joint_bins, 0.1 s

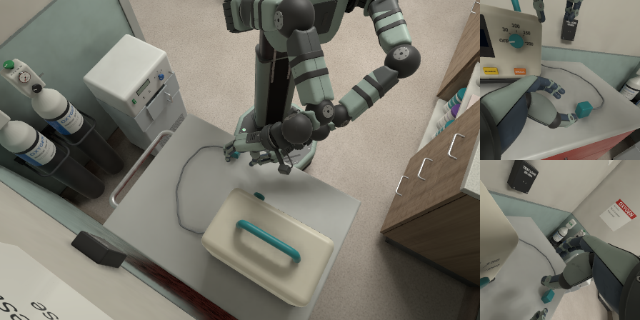R joints 131 -14 -2 76 72 -55 65, 514 -330 1147, 5 -25 -97, -43 -88 20, 52, tips 13 7 105, 20 71 105, 5 72 105, -8 34 56. L joints 90 -1 61 79 -4 -8 -18, 430 -253 1010, -53 -67 -53, -78 63 -1, 43, tips 13 -11 104, 20 -67 105, 5 -67 105, -9 -34 55. Torso joints 805. Camera 850 -389 1910, -40 7 -91, 24 97 -3

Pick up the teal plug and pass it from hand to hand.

128 128 132 132 127 131 130 164 128 128 128 128 128 128 128 128 128 128 128 128 124 123 127 121 127 126 128 138 128 128 128 128 128 128 128 128 128 128 128 128 128
